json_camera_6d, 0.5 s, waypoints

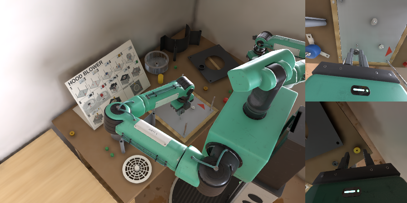R 595 -211 1655, 1 58 82, 96 -24 16, 44. L 144 53 1431, 1 59 81, 79 -50 36, 18. Base. Camera 1277, 0 -58 -81
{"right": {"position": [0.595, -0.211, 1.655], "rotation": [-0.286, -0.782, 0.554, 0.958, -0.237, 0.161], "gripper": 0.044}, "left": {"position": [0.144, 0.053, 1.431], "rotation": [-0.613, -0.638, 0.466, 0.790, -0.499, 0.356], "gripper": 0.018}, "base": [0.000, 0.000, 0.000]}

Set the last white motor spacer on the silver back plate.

{"right": {"position": [0.594, -0.211, 1.654], "rotation": [-0.294, -0.778, 0.555, 0.956, -0.241, 0.170], "gripper": 0.044}, "left": {"position": [0.147, 0.069, 1.458], "rotation": [-0.611, -0.644, 0.460, 0.791, -0.498, 0.354], "gripper": 0.000}, "base": [0.000, 0.001, 0.001]}
